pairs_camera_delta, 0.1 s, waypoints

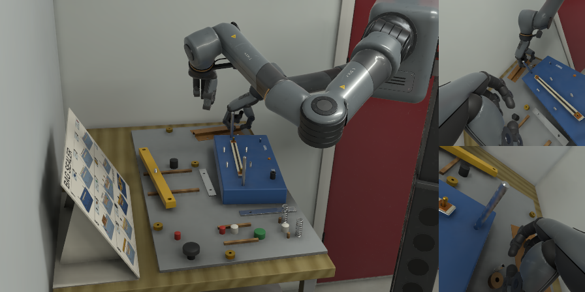R 63 -58 1910, -3 90 44, -99 -8 10, 4, tips 17 32 107, 25 61 109, 6 44 74, -13 40 66. L -30 -106 1491, -3 90 44, -1 44 -90, 10, tips 17 -28 108, 26 -65 110, 6 -44 75, -13 -40 66. Base. Camera 840, 3 -90 -44

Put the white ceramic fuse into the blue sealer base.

R: position x=+0 y=+9 z=+4 rotation rx=+0.0 ry=+0.0 rz=+0.1 grip=-1 thumb thumb_x=+0 thumb_y=+0 thumb_z=+0 index index_x=+0 index_y=+0 index_z=+0 middle middle_x=+0 middle_y=+0 middle_z=-1 ring ring_x=+0 ring_y=+0 ring_z=+0 | L: position x=+0 y=+0 z=+1 grip=+1 thumb thumb_x=+0 thumb_y=+0 thumb_z=+0 index index_x=+0 index_y=+0 index_z=+0 middle middle_x=+0 middle_y=+0 middle_z=+0 ring ring_x=+0 ring_y=+0 ring_z=+0 | base forward=+0 left=+0 turn_left=+0.0
